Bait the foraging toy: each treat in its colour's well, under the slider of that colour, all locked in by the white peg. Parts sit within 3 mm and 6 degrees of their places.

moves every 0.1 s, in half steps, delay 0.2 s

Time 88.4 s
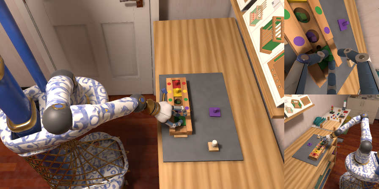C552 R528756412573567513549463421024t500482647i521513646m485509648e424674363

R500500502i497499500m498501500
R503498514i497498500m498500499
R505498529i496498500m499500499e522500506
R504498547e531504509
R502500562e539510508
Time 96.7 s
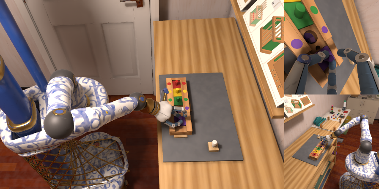C552 R528756412573568510542467416020t500485646i520512646m487509647e424679361

Rt500499500m500499500
Rt500501500m501500500
Rt500499500i501501500m499500500
Rt500499500i502501500m498501500
Ri501500500
Ri499499500
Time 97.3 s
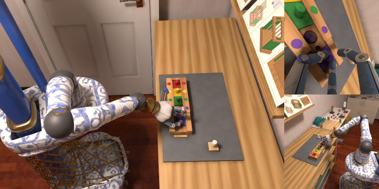C552 R528756412573568510542467416023t500483647i521513646m486510647e424678361

R501498506i497498500
R504496518t500498500i496498500m498500500
R505496535
R502498546i498499500
R499500550
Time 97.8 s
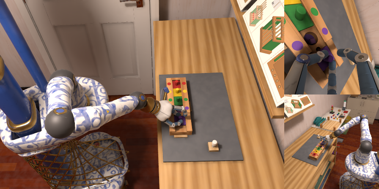C552 R528756414573568510542467416023t500482647i519511646m484511647e427678362

R499500550
R500500544
R501500532
R500498518m499500499
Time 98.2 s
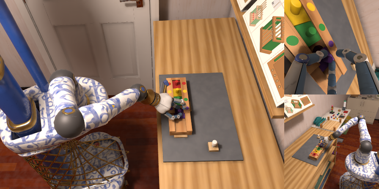C552 R528756424573568510542467416023t500481647i517510646m483511647e432680363

hold
hold
hold
R503480492500500502500t500497500i502501500m498501500
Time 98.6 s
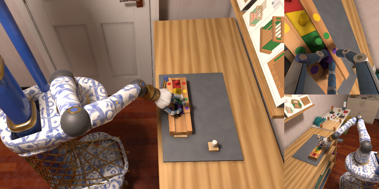C552 R528756428573568510542467416024t500481647i517510646m483511647e436681364

R510462481499500506500t500494500i504502500m496502500
R527464452500498518500i504502500
R550470422501498528500e494430542
R569472404503500532500e514484517
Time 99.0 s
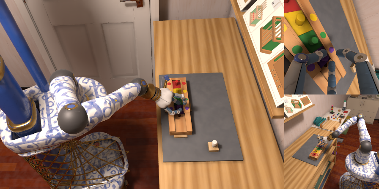C552 R529752426571569509543468416028t500478647i519511646m481512646e433676366

R574480399503502534500m499500500e539542492
R572492396501500536500e559566490
R572498398499500536500e577564509
R567504406495500534500e590556531
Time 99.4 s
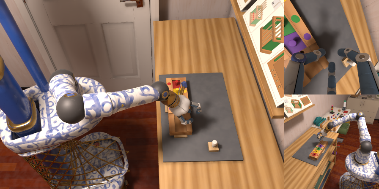C552 R542747407554583511549479415034t500475647i521512646m479513646e436672369

R560508415493500531500e594554547
R548512434494502526500
R534518457494502520500
R518512478
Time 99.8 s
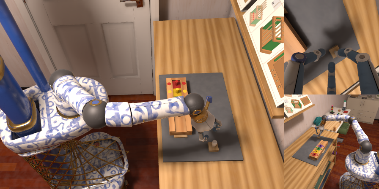C552 R556747385529595510554493416034t500475647i521512646m478513646e459688377

R505506492496502504500
hold
R500500500
hold
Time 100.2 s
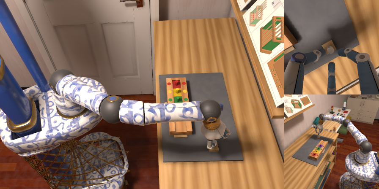C552 R559749381523597508553495416034t500475647i521512646m478513646e464691382

hold
R502512502
R504524504
R506534505
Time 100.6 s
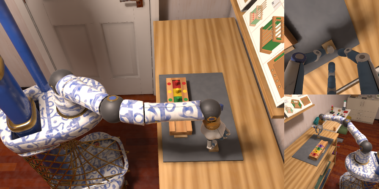C552 R560750381523597508553494415034t500475647i521512646m478513646e464690382

R506536503
R504530502
R504522502
R502512500
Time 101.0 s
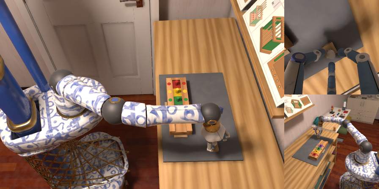C552 R561757382523597508553494415034t500475647i521512646m478513646e465693382

hold
hold
hold
Rt500502500i498499500m502499500
Rt500508500i494496500m506496500
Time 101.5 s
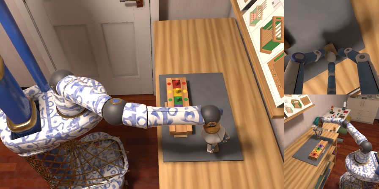C552 R561759382523597508553494415034t500475647i521512646m478513646e466695382

Rt500507500i495497500m505497500
Rt500507497i491495496m509494496
Rt500501500i499499500m501499500
Rt500504501i497498501m503498501
Rt500505498i494496497m507497497
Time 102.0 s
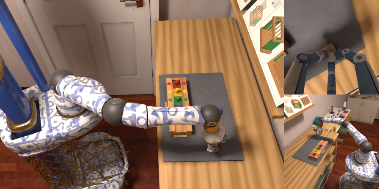C552 R561759382523597508553494415020t500482646i516509646m484509646e466695382

Rt500518490i478488486m522488486
R500498500t500523485i471483477m529483477
R500484500t500520488i474486481m526485481
R498466504i475486482
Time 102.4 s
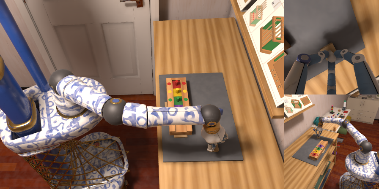C552 R561759382523597508553494415014t500485645i513507645m486508645e466695382

R484454519498500500500e485472493
R466450537498500502500i475486482
R448458557
R435472572500500504500
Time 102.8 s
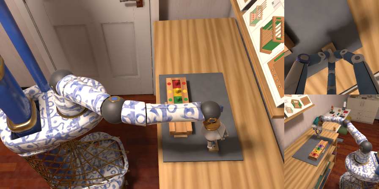C552 R560753383523597507553494415013t500486645i513507645m487508645e464691381

R426482579499500506500e455450484
R426486581
R426492581501498506500
R428496580501498506500e472460503
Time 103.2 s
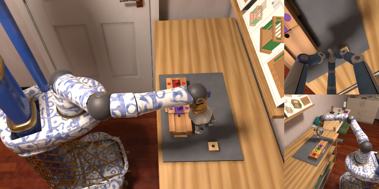C552 R547746398521598505553493415013t500486645i513507645m487508645e454679378

R437502570499500506500e478470504
R446506557e485478505
R466516539502500504500
R484522519
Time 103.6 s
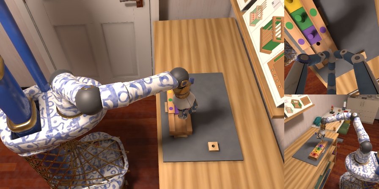C552 R532746414518598505553494416013t500486645i513507645m487508645e448670378

R495518506
Ri474487482m525484481
hold
hold
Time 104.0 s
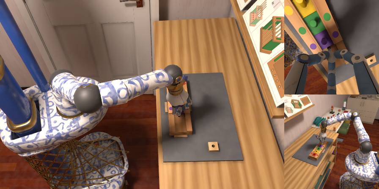C552 R527749419517598505553495416013t500486645i513507645m487508645e447669378

R502504504498500498500
R501510508496500498500
R501512506498500498500
R502512502
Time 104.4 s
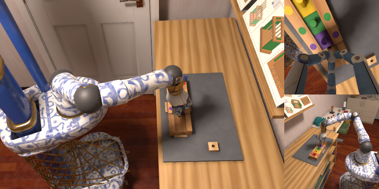C552 R527750419517598505553495416013t500486645i512507645m486507645e447669378

R500510498
R500512500
R500518500
R500522500
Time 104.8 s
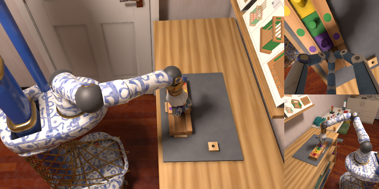C552 R528752420518598504553494416013t500486645i512507645m486507645e448669379

R500520500
R500514502
R500508500
hold
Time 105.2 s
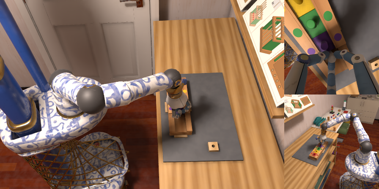C552 R528756420518598504553494416013t500486645i512507645m486507645e449671379

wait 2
Rt500510495i487493492m514491492
Rt500501500i499500500m501500500
Rt500499500i501500500m499500500
R500502500t500499500i501501500m499501500
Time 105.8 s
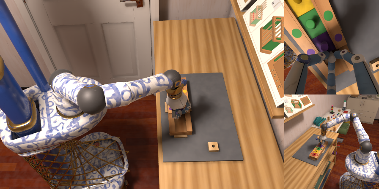C552 R528757420518598504553494416014t500485645i513507645m486507645e449671379

Rt500498500i501501500m499501500
Rt500497500i501501500m498501500
Rt500492500i507504500m494504500
Rt500492501i507504501m493504501
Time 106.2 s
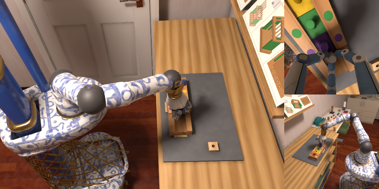C552 R528757420518598504553494416019t500483646i515508645m484509646e449671379

Rm495503501
hold
hold
Rt500499500
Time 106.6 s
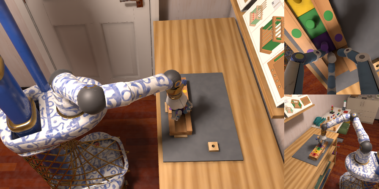C552 R528757420518598504553494416034t500475646i521512646m478513646e449671379

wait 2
R498474500500500498500t500494500i505503500m495503500e490494497
R494448499501500492500t500490500i510506500m491505500e471478493
R478422500505502472500i509505500e423448485
R460408502509504453500e373428482
R445404503510504441500e346426489
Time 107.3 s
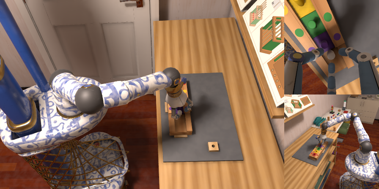C552 R527750420523597505553491416048t500467646i527516646m473516647e441666377

R443410505510504441500m499501500e343436503
R451426505511502451500e368454514
R463444507509500465500e400472515
R482468504506500480500e445490509
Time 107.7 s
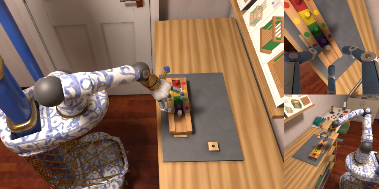C552 R518732420557582508544478413055t500464646i531518646m469518647e417654376

R494488501e482498502
Re498502498
R500500500500500500500
R500500500
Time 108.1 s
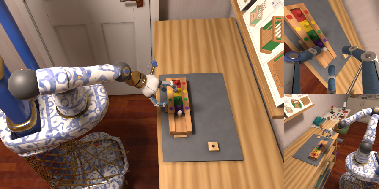C552 R514724421570571510540474412056t500464646i531518646m469518647e403650379

hold
hold
hold
hold
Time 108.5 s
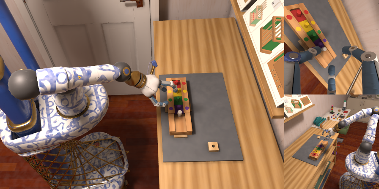C552 R514724421570571510540474412056t500464646i531518646m469518647e403650379

hold
hold
hold
hold
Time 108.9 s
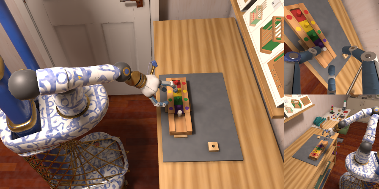C552 R514724421570571510540474412056t500464646i531518646m469518647e403650379

hold
hold
hold
hold
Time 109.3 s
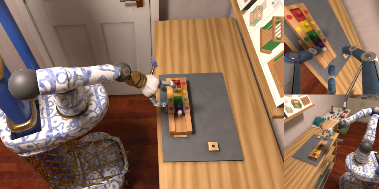C552 R514724421570571510540474412056t500464646i531518646m469518647e403650379

done
